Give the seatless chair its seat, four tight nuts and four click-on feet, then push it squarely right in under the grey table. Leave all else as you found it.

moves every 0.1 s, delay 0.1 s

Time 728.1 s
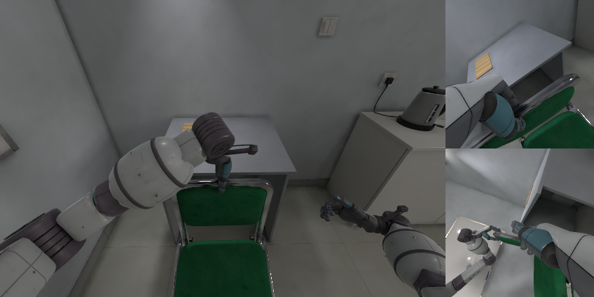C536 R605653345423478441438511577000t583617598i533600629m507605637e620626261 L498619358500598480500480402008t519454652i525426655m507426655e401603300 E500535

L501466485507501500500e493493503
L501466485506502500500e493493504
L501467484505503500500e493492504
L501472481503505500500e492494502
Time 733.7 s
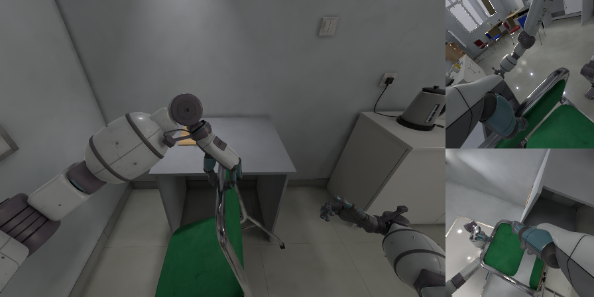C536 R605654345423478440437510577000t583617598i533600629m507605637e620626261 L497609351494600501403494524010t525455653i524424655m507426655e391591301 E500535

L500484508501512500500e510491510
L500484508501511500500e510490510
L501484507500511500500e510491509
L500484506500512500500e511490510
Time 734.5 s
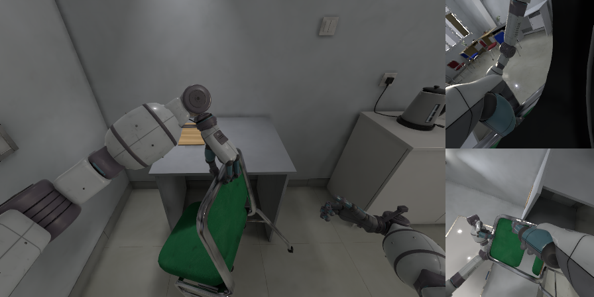C536 R605653345423478440437510577000t583617598i533600629m507605637e620626261 L496609359495600503417494555010t525455653i524424655m507427654e401587308 E500535

L501483505500511500500e512489509
L501483506500511500500e512488509
L501484506500511500500e508482509
L501484506500511500500e506475511
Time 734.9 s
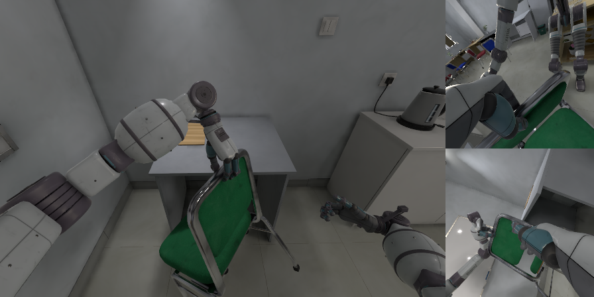C536 R605653345423478440437510577000t583617598i533600629m507605637e620626261 L496609363496600505428494570010t525455653i524424655m507426655e406584311 E500535

L501483506500511500500e503470511
L500483507500511500500e505470511
L500483507501511500500e506474509
L500482507501511500500e507476508
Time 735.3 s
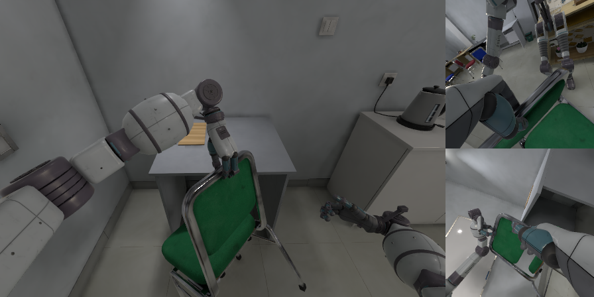C536 R605653345423478440437510577000t583617598i533600629m507605637e620626261 L497609367496600504441494580010t525455653i524424655m507426655e408576315 E500535

L500483507501511500500e508474509
L501483508500511500500e510470510
L501483511500510500500e511468510
L501482513500510500500e514468510
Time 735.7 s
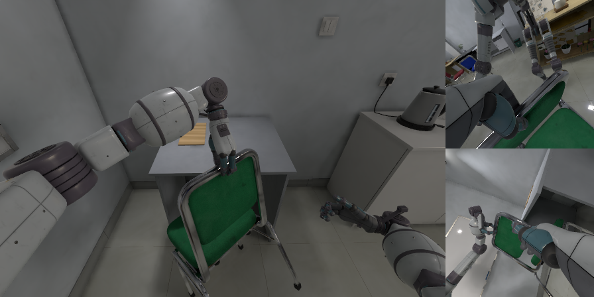C536 R605654345423478440437510577000t583617598i533600629m507605637e620626261 L497609371497600505454494589010t525455653i524424655m507426655e412568319 E500535

L500482516500510500500e518470510
L500481518500510500500e522474509
L500481520500510500500e526475509
L500482520501510500500e526473509
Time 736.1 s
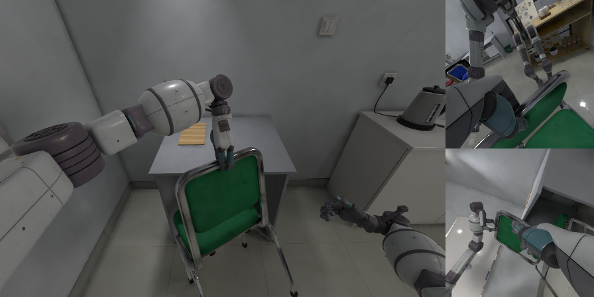C536 R605653345423478440437510577000t583617598i533600629m507605637e620626261 L496609379498600505468494594010t525455653i524424655m507426655e419558323 E500535

L500482521501510500500e528471508
L500482521501510500500e531474507
L500480521501510500500e532477505
L499482520502509500500e533484505
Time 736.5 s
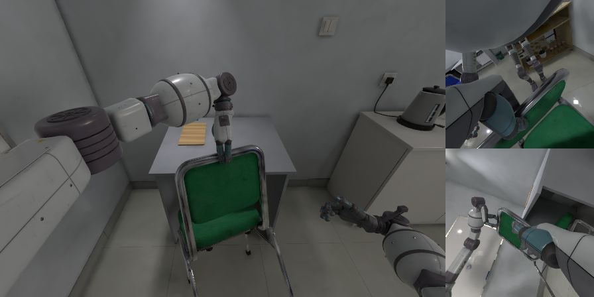C536 R605654345423478440437510577000t583617598i533600629m507605637e620626261 L497610389500600505482495598010t525455653i524424655m507426655e431551326 E500535

Re500501500 L499486517502508501500e532490503
L500490511502507501500e525494503
L500496497502505501500e503499502
L500498483503503500500e478499500
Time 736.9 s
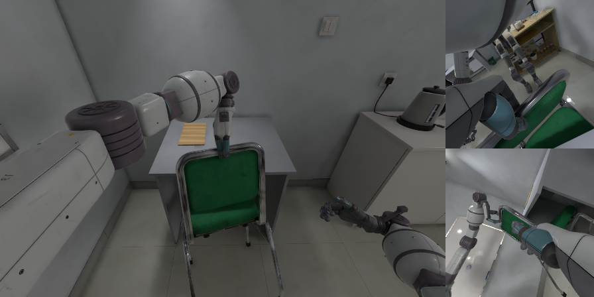C536 R604654345423478440437511577000t583617598i533600629m507605637e620626261 L496611397500600506494494600010t525455653i524424655m507426655e444549327 E500535

L499496466504501500500e456499498
L499491454505500500500e447499496
L499491444506499500500e442500492
L500493439506499500500e445498489
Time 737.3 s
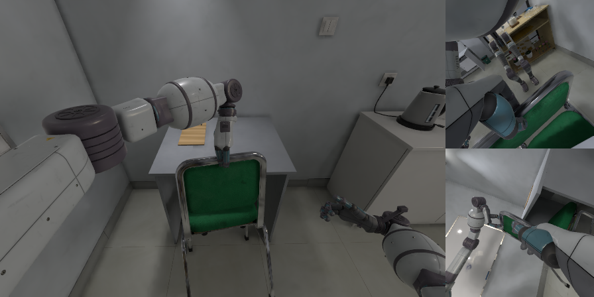C536 R605654345423478440437510577000t583617598i533600629m507605637e620626261 L497616387500599512497488599010t524455652i524424655m507426655e429551325 E500535

L500495436506499499500e452498489
L501496435505499499500e458499488
L500497435505499499500e463500488
L500498435506499499500e469501489
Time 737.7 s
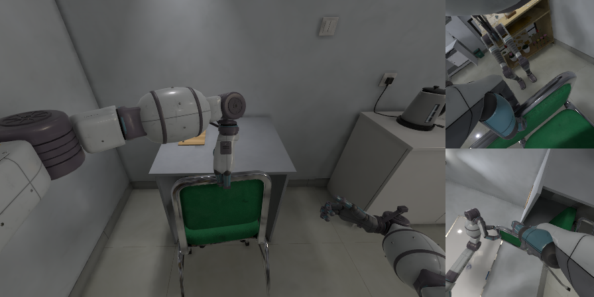C536 R605654345423478440438510577000t583617598i533600629m507605637e620626261 L497619364499597523497477597010t523455652i524424655m507425655e409552321 E500535

L500501436506499499500e473503489
L501503436505499499500e480510490
L501505438505499499500e482513490
L501507438506500499500e487511492
